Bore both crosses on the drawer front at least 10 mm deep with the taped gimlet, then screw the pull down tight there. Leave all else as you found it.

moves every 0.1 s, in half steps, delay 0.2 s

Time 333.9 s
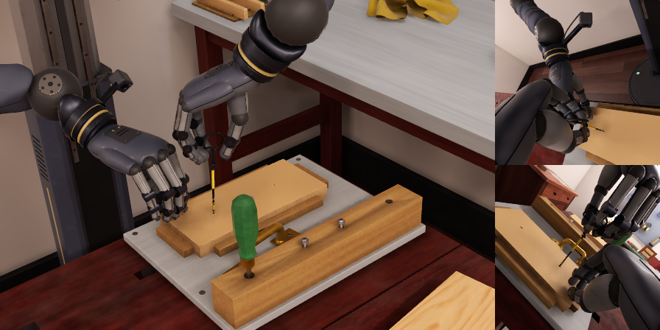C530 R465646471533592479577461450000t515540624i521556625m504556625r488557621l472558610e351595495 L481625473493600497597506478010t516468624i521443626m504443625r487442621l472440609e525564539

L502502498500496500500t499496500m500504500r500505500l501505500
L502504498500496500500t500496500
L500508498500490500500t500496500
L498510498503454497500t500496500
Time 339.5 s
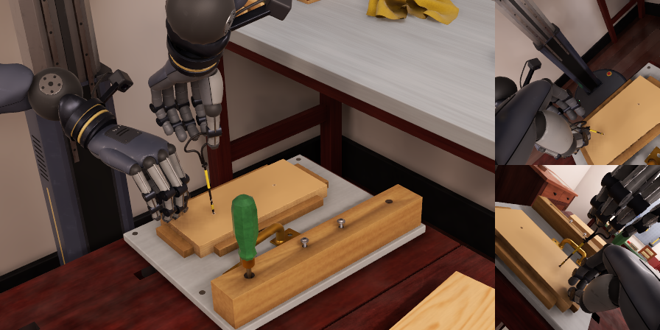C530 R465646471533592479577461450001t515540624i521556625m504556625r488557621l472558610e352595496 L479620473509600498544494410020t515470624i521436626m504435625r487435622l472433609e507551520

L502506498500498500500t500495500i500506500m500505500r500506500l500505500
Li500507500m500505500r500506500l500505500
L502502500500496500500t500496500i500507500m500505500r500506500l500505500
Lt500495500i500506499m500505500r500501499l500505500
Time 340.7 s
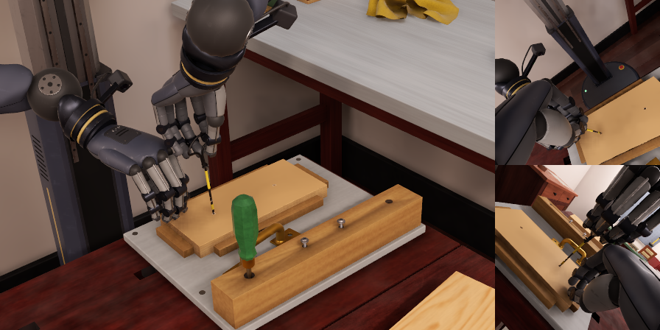C530 R465646471533592479577461450000t516540623i521556625m504556625r488557621l472558610e352595496 L479624473507600498567494426000t515458623i521450625m504448625r488444621l472451609e510555523

L500500500498386509500t505480491m500504499r499500500
L493500497499388506500m501505498e569520587
L491500496499396504500i495511495
L491500496498406502500
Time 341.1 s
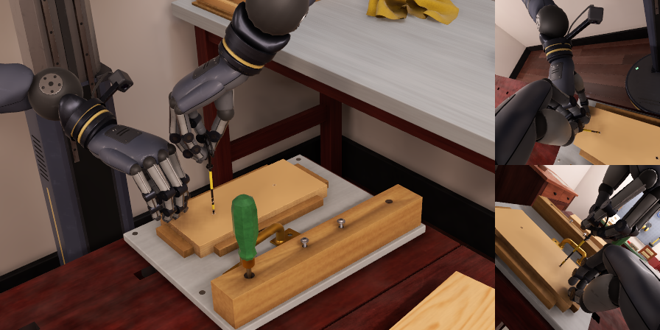C530 R465646471532592479577461450000t515540623i521556625m504556625r488557621l472558610e351594496 L479625474502600500600498500000t514451621i524454624m504448625r488445620l472452609e528561540

L489500496498412502500r501501500e517528556
L488498492498412502500l500496500e487568558
L492500492500408500500t508486494m500509496e466584551
L498502490502404500500i502510496l500501500e458574534
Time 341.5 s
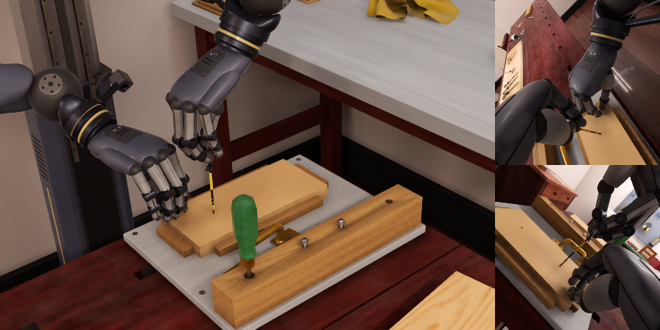C530 R465646471533592479577461450000t515540623i521556625m504556625r488557621l472558610e351594496 L476624473500600500577500564000t509451620i518454624m504445626r488445620l472451609e536564553

L499502488500404500500e449564518
Rt500487503 L499500488500428498500t507491496i501507497m501505497r500498500l499499501e456544506
L499500494500470498500t505508501i501490501m500493499r500494501l498487502
L502498498500500500500t504525504i501478503m499481501r499483501l499479501
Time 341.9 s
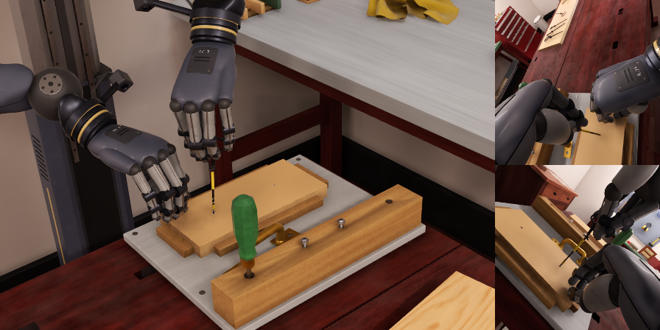C530 R465646471533592479577461450000t515540623i521556625m504556625r488557621l472558610e351595495 L475624472499600500519500598000t511451621i520455624m503446626r488446620l472451609e528580561

L502494502500512500500t504531504i501474502m501480501r500486501l501479500
L502484502502522500500i500480501m501486500r500489500l502487499
L503472503502536500500i500488499r500493500l502493499
L503462503500544500500l501495499
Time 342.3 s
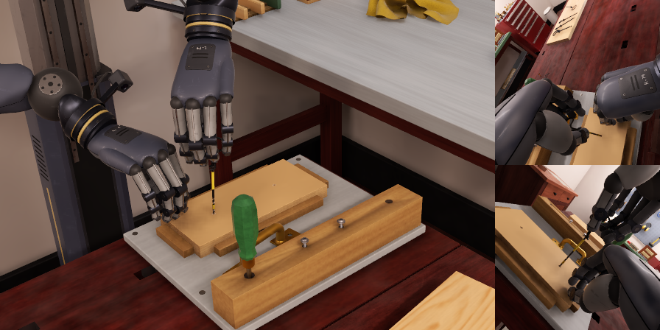C530 R465646471533592479577461450000t515540624i521556625m504556625r488557621l472558610e352594496 L475623472500600499519501598029t515475624i521433626m503428626r488430622l471429611e526581561

L503454503500546500500t500497500i500499500m500501500r499500500l500497499
L505464503500558500500t500494500i500504500m500505500r500505500l500502499
L509484504502578500500l500504500
Rt500488503 L511498504502592502500t500499500i501500500m500501500l500505500
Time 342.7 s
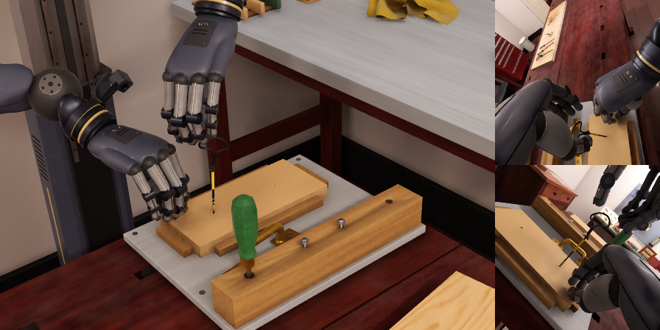C530 R465646471533592479577461450000t515540623i521556625m504556625r488557621l472558610e351594496 L475614473501600499550500587039t515480624i521426625m504426625r487426621l472423609e532574559

L511502502502598502500t501493499i500503500m500502500l500503500
L511502502500600502500t501500500i500501500m500501500
L510500500500606502500t501491498i499506499m501504499
L512500497500614500500t500502501i500501500m500501500
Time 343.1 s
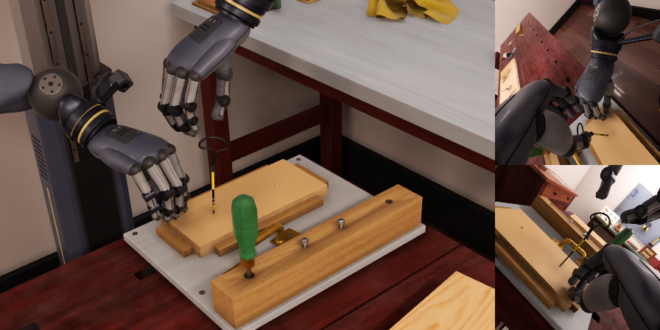C530 R465646471532592479577461450000t515540623i521556625m504556625r488557621l472558610e351594496 L478613474501600500593499536029t515474624i521430625m504430625r488431621l472429609e535565552

L511500495500616500500t500495499i500503499m500502499
L511502493500616500500t499505501i500498500m500499500
L510502492502616500500i500498501e419448412
L510500490502612498500i500498501e423432421
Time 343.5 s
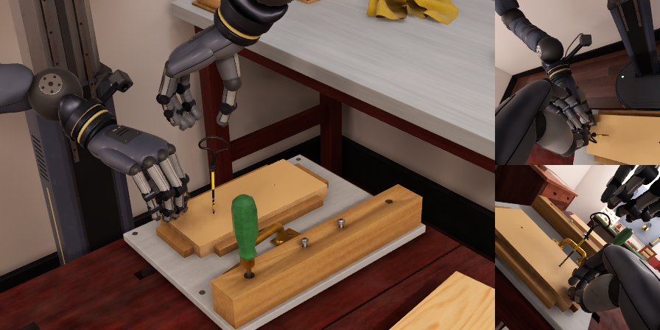C530 R465646471532592479577461450000t515540623i521556625m504556625r488557621l472558610e351594496 L480613474500600499589500455023t516471623i521433625m504432625r488431621l472429609e524560536

L508498492502574498500e448450450
hold
L504502499500504500500
hold
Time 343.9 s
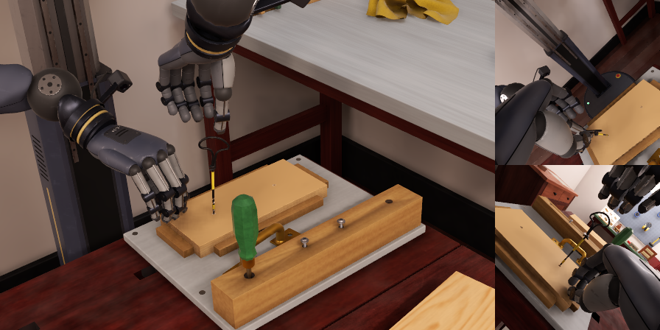C530 R465646471533592479577461450000t516541623i521556625m504556625r488557621l472558610e352594496 L481613472500600500544500410029t515475624i521431625m504431625r488431621l472429609e510549521

L502504498t500498500i500502500m500501500r500502500l500501500
L497518488500502500500t500496499m500501500
Rt501487503 L496532480500504500500t500498500i500503500r500502500l500503500
L496534484t500499500i500501500r500503500l500503500
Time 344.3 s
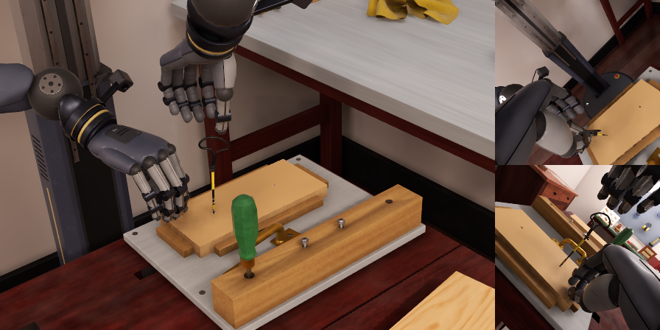C530 R465646471532592479577461450000t515541624i521556625m504556625r488557621l472558610e351594496 L481614472500600500544500410028t515475624i521432625m504432625r488432621l472429609e509548520

L500528492t500495499i500503499m500501500r500505500l500505500
L503518497t500497501i500505500m500504501l500505500
Lr500505500l500505500
Lt500498501i500504500m500505500r500505500l501505500
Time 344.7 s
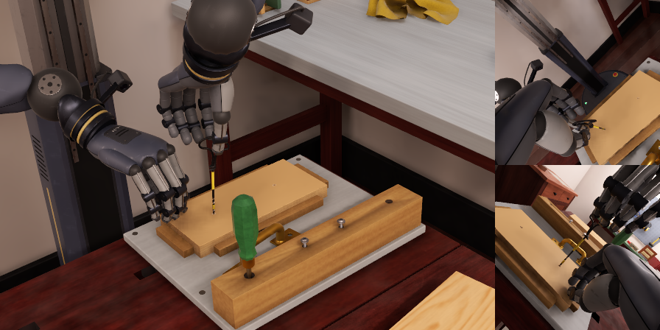C530 R465646471533592479577461450000t516541624i521556625m504556625r488557621l472558610e351594496 L481620470500600500542500409022t515471623i521435625m504433625r488436621l472434609e502551518

Rt500486503 Lt500495500i500505500m500506500r500505500l501505500
Lt500494500i500505500m500506500r500505500l500505500
Lt500495500i500505500m500505500r500505500l500505500
Lt500495500i500505500m500506500r500505500l500505500
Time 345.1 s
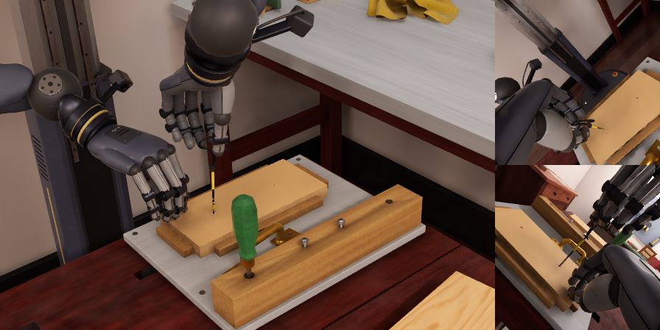C530 R465646471533592479577461450000t515540624i521556625m504556625r488557621l472558610e351594496 L481620470500600500542500409012t515467625i521441625m504439626r488442621l473440609e502551518

Lt500494500i500505500m500506500r500505500l500505500
Lt500494500i500505500m500506500
Lt500498499i500501499m500501499r500504500l500504500
Lt501494497i500503498m500501498r500503500
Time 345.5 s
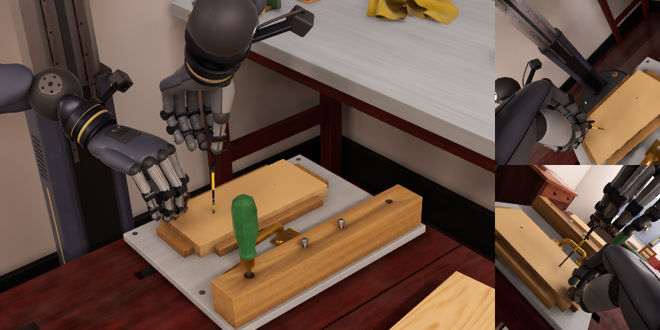C530 R465646471533592479577461450000t515540624i521556625m504556625r488557621l472558610e351594496 L481620470500600500542500409000t515461625i521447626m504446626r488448622l472446609e502551518

Lt501489495i500505497m500502498
Lt501487495i499506498
Rt499486503 Lt501489496m500503499
hold
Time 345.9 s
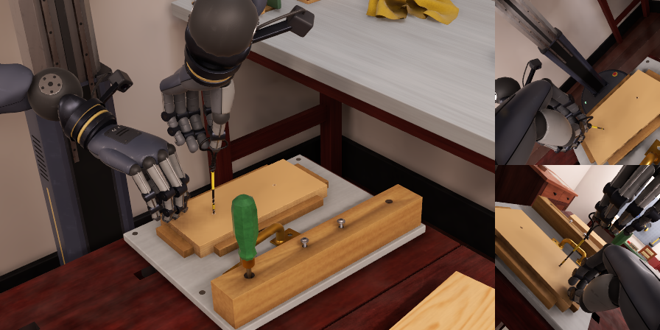C530 R465646471533592479577461450000t515540624i521556625m504556625r488557621l472558610e351594496 L481620470500600500542500409000t515457623i521448625m504447625r488451622l472449609e502551518

Li500507497
Lr500501500l500501500
Lt501490496
hold
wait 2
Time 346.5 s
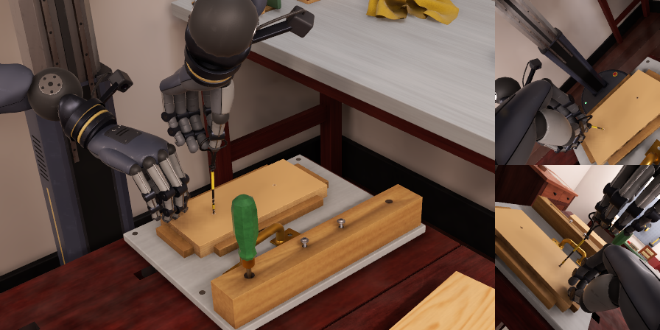C530 R465646471533592479577461450000t515540624i521556625m504556625r488557621l472558610e352594496 L481620470500600500542500409000t515457623i521448625m504448624r488452622l472450609e502551518

L502498500
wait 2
L500500500500454498500
L497500503500408498500e583522549
L497500507500388500500e604524569
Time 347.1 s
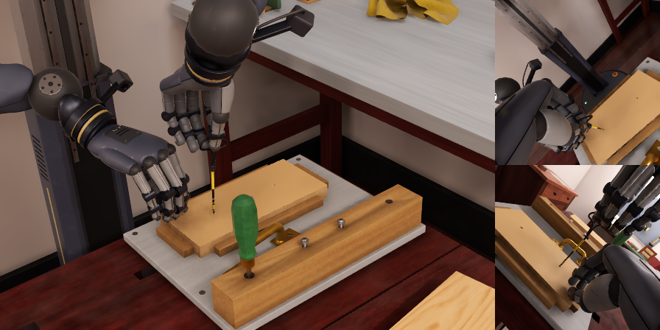C530 R465646471533592479577461450000t515540624i521556625m504556625r488557621l472558610e352594496 L481620470500600500542500409000t515457623i521448625m504448624r488452622l472450609e502551518

L496500509500386502500
L494500508498384502500
L491500504498386502500e584520590
L492500502500396502500
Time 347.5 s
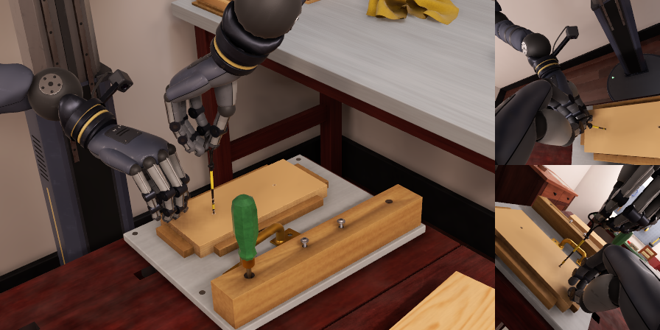C530 R465646471533592479577461450001t515540624i521556625m504556625r488557621l472558610e351594496 L480620471501600500592499462000t515457623i521448625m504448624r488452622l472450609e521556531

L496500499500404502500
L498500498498410502500
L498500498498416502500e524508544
L498500498500422500500
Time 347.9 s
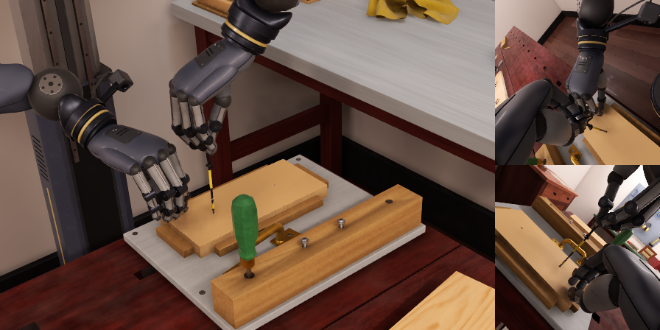C530 R465646471533592479577461450001t515540624i521556625m504556625r488557621l472558610e351595495 L479620471501600501592499538000t515456623i521448625m504448624r488452622l472450609e535559547

L498500498500420500500
L497500497500418500500
Rt500487503 L499502496500414500500
L501502496500404500500
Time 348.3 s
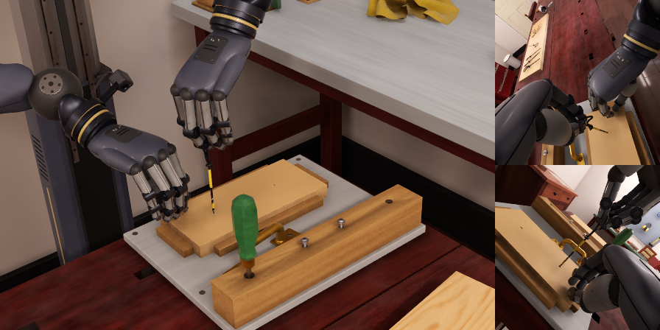C530 R465646471533592479577461450001t515540624i521556625m504556625r488557621l472558610e351595495 L478620472501600500554500584000t515456623i521448625m504448624r488452622l472450609e539561555

L501500494500394500500
L501500494500388500500
L501500494502386498500
L501502496502384498500e400542449
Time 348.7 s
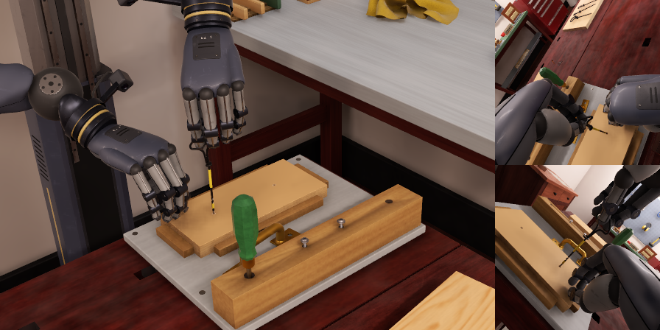C530 R465646471532592479577461450001t515540624i521556625m504556625r488557621l472558610e351595495 L478620471500600500488500599000t514456623i521448625m504448624r488452622l472450609e530574555

L502500498502390500500
L502496500502428500500
Rt500487503 L500494500502472498500
hold
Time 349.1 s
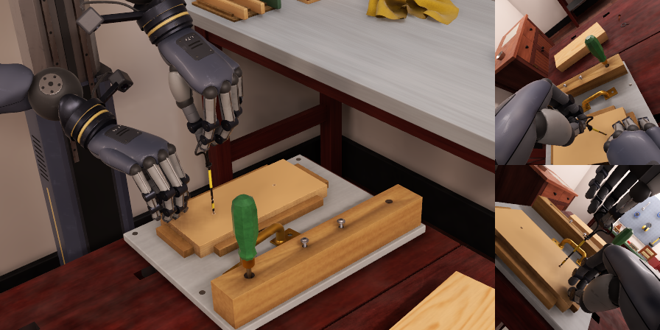C530 R465646471533592479577461450001t515540624i521556625m504556625r488557621l472558610e352595495 L478620470499600499418500558000t515456623i521448625m504448624r488452622l472450609e510584546

L502500500502500500500t502496499i499504499m500501500
hold
L500502498
Lt501498500i500503499
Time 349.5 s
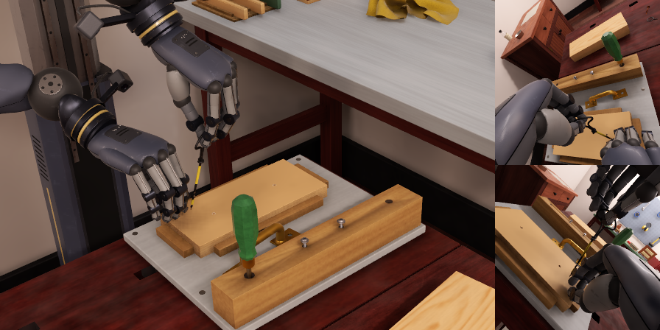C530 R465646471533592479577461450000t515540624i521556625m504556625r488557621l472558610e351595496 L478619470500600499412501547000t514455622i521448625m504448625r488452622l472450609e506584544

hold
hold
L500502502t502497499r500501500l500501500
hold
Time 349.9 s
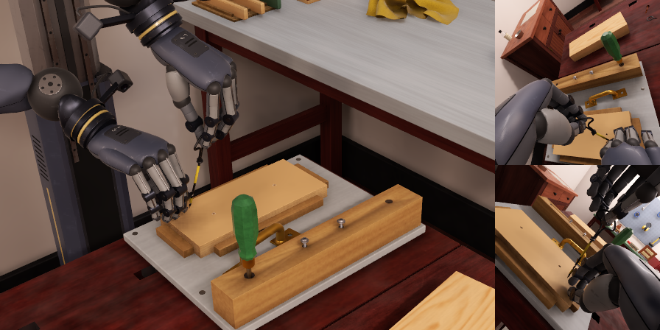C530 R465646471533592479577461450000t515540624i521556625m504556625r488557621l472558610e351595496 L478619470500600500412501547000t514457623i521448625m504448625r488452622l472450609e506584544

hold
L502502498
hold
R498506500 L505490497500502500500
R500488500 L514468497499506496500
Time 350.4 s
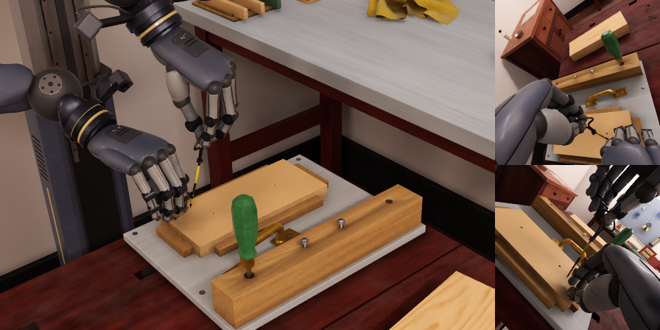C530 R465646471533592479577461450000t515540624i521556625m504556625r488557621l472558610e351595496 L478619471500600500412500547000t514456623i521448625m504448625r488453622l472451609e506584544

R514472497t500488503 L536456496495518489500
R537466492 L569462495491536477500e579464523
R561468490t500506499 L597474492489546472500
R577474489t500510498 L611480493488546472500t501496499i500504499
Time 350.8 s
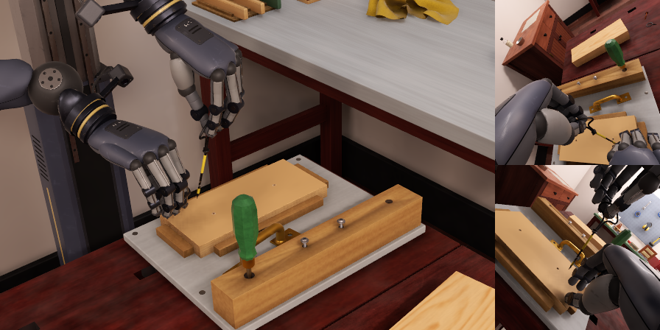C530 R466643471532593479578462450011t515529626i521556625m504556625r488557621l472558610e352594494 L482614470504600498415505553000t514456623i521448625m504448625r488453622l472451609e510582544

R581480486 L617488492491538479500t502494498i500505498m500502499
R578480484 L618498488495524487500t502493497e571460560
R575480485 L619504483497510495500t502492497i499506498e554464549
R569482487 L613510485t502491497i499507498m501503499e540472540
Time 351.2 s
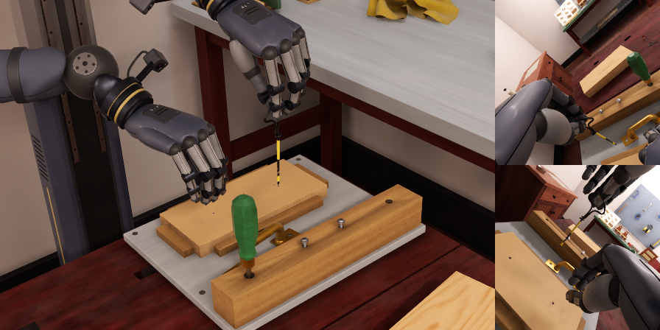C530 R481637468532593479578462450004t515536625i521556625m504556625r488557621l472558610e366597490 L505609468521597487439524575000t514456623i521448625m504448625r488453622l472451609e531573556

R561484488 L602510487t502490496i499508497e529480530
R547486491 L582508492e519484520
R532490495 L554504494t502491497i499506497
L522502497t502494498i499505498m500502499
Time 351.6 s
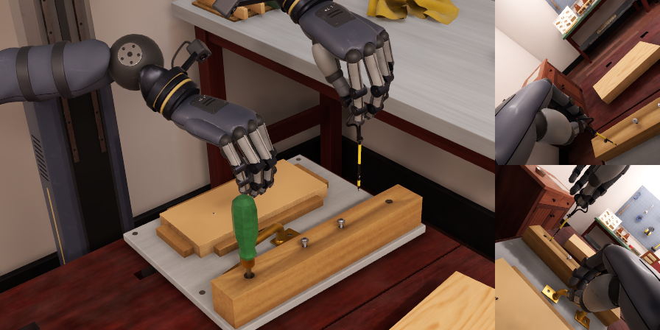C530 R496634465532593479578462450003t515538625i521556625m504556625r488557621l472558610e381598487 L529611464523596485443526578000t514455623i521449625m504448625r488453622l472451609e540567564

hold
L496498501500500498500
hold
hold
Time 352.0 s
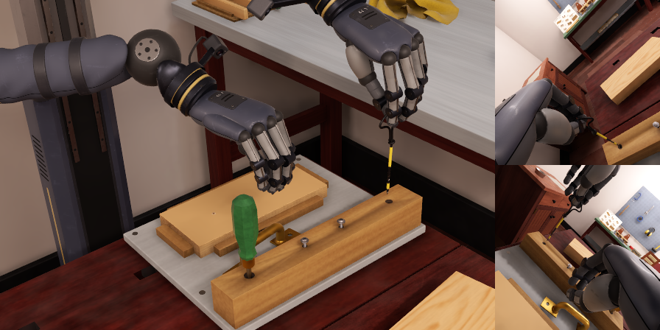C530 R500632464532593479578462450003t515538625i521556625m504556625r488557621l472558610e385598486 L537611463523596484443526578000t514456623i521448625m504448625r488453622l472451609e541565566

R502500500
hold
hold
R498498500
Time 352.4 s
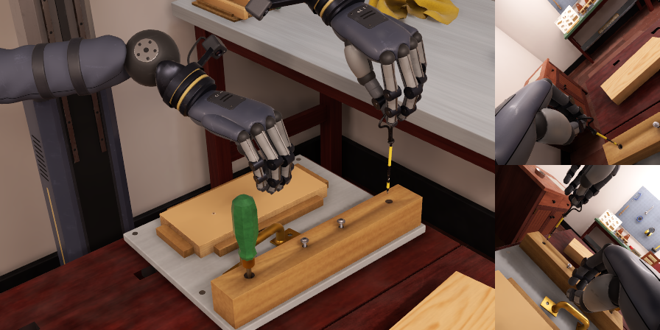C530 R500632464532593479578462450003t515538625i521556625m504556625r488557621l472558610e385598486 L537611464523596484443527578000t514456623i521448625m504448625r488453622l472451609e541565566

L498500500
hold
hold
L502506500
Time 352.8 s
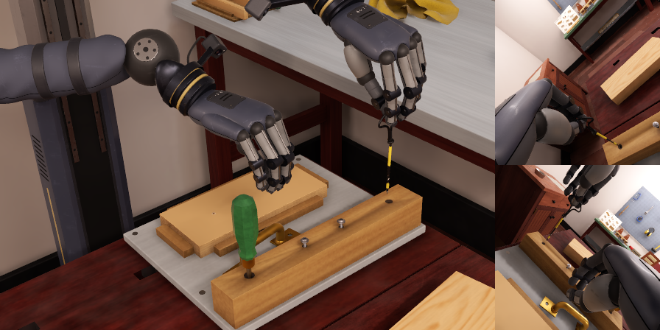C530 R500632464532593479578462450003t515538625i521556625m504556625r488557621l472558610e385598486 L536611464523596484443527578000t514456623i521448625m504448625r488453622l472451609e541565566

L504512499
L502514500
L500512500
L500512500
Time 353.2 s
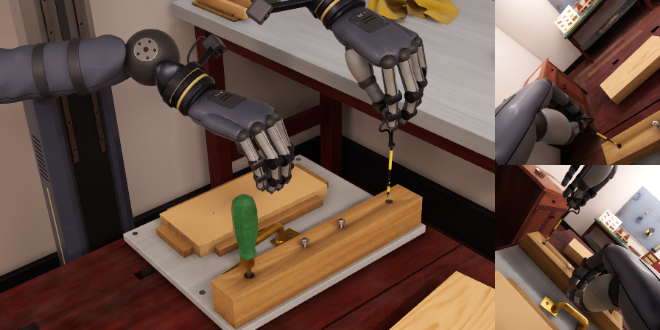C530 R500632464532593479578462450003t515538625i521556625m504556625r488557621l472558610e385598486 L537613463523596484443527578000t514456623i521448625m504448625r488453622l472451609e541566566

L500514500500500502500
L500518498506500509500
L500518498512500516500
L501518496513500520500
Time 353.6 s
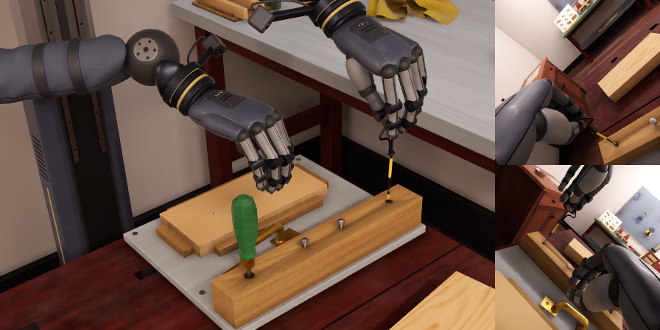C530 R500632464532593479578462450003t515538625i521556625m504556625r488557621l472558610e385598486 L537616463522596485443525578000t514456623i521448625m504448625r488453622l472451609e540567566

L501518496513500522500
L502518498515500521500
L500516498513500520500
L500510498507500513500t502493497
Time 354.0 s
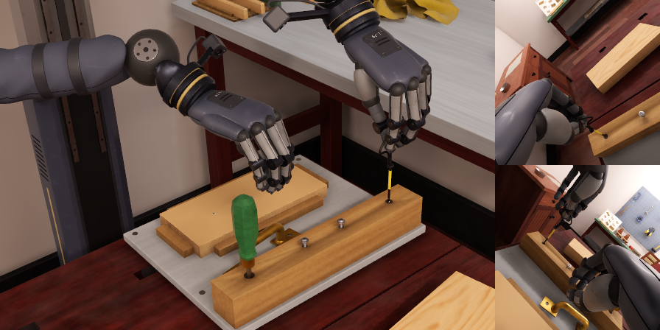C530 R500632464532593479578462450003t515538625i521556625m504556625r488557621l472558610e385598486 L536620463507600495440509580000t514456623i521448625m504448625r488453622l472451609e540566564

hold
hold
hold
Lt501496499i500503499m500501500
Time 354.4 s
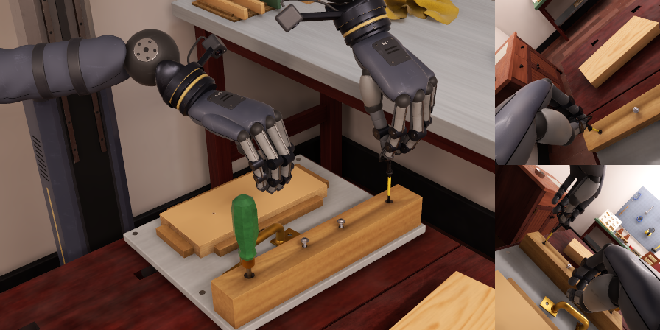C530 R500632464532593479578462450003t515538625i521556625m504556625r488557621l472558610e385598486 L536622463500600500440500580000t514456623i521448625m504449625r488453622l472451609e540566562

Lt500500501i500501500m500500501
Lt500501500i500498500m500498500r500498500l500498500
Lt500502500i500497500m500497500r500497500l500497500
Lt500501499
Lm500498500r500497500l500497500
Lt501502501i500498500m500498500r500492500l500495500
Lt501503501r500493500l500494500
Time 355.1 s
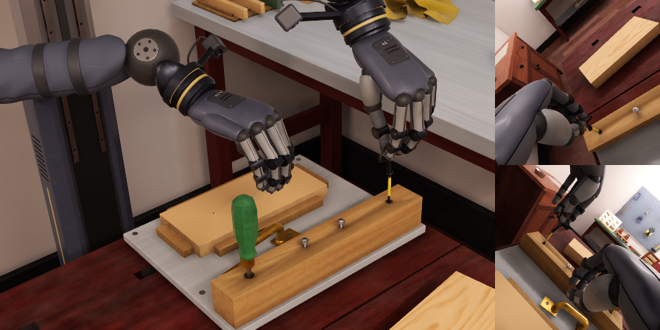C530 R500632464532593479578462450003t515538625i521556625m504556625r488557621l472558610e385598486 L536622463500600499440500580000t514459623i521445626m504446625r488451622l472449609e540566562

Lt501510501i500492500m500492500r500492499l500490500
Lt500515500i500487499m500487500r500490500l500488500
Li500489500r500490500l500490500
Lr500490501l500491500
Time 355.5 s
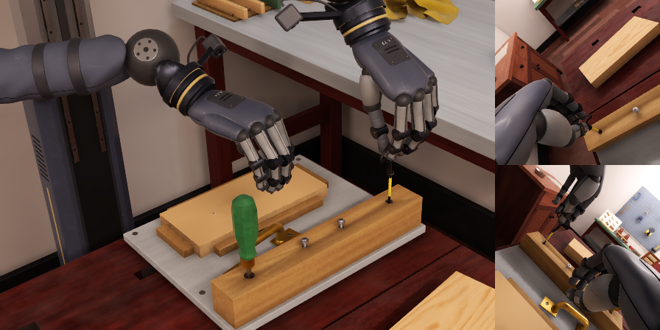C530 R500632464532593479578462450003t515538625i521556625m504556625r488557621l472558610e385598486 L536622463500600499440500580005t515462624i521442626m504443625r488443621l472442609e540566562

hold
Lr500497500
L500494500
L500484500e507486496
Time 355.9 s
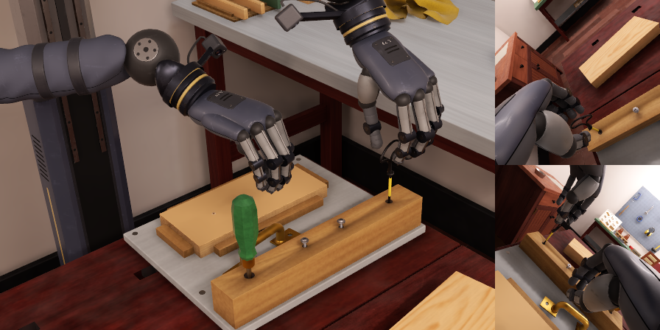C530 R500632464532593479578462450003t515538625i521556625m504556625r488557621l472558610e385598486 L536622463500600499440500580028t515475624i521431626m504431625r488431622l472430609e540566562

L500468500
L500456500502500500500
L498460500
hold
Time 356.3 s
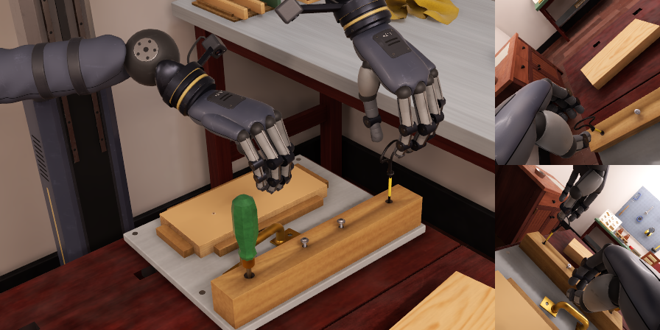C530 R500632464532593479578462450003t515538625i521556625m504556625r488557621l472558610e385598486 L536618463500600499440501580029t515475624i521431626m504431625r488430621l472429609e541563562

L498496500
hold
hold
R485510489497510495500t500496499i500504500m500504500r500504500l500505500 L487486517
R470522476492520490500e475518536 L473478537498502498500t500497500i500502499m500502500r500503500l500502500
